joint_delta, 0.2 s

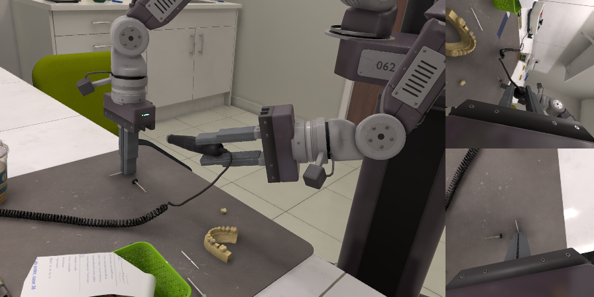R joints 46 75 60 2 42 -27, 411 -542 17, 4 -2 -100, -34 -94 0, 2. L joints -39 83 67 132 54 -66, 458 -342 129, 21 -95 -24, 9 -23 97, 26. Torso joints 700. Camera 966 -87 393, -83 -37 -42, -44 90 7

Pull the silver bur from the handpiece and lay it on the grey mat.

R500499501500501500518 L500500501501502500474
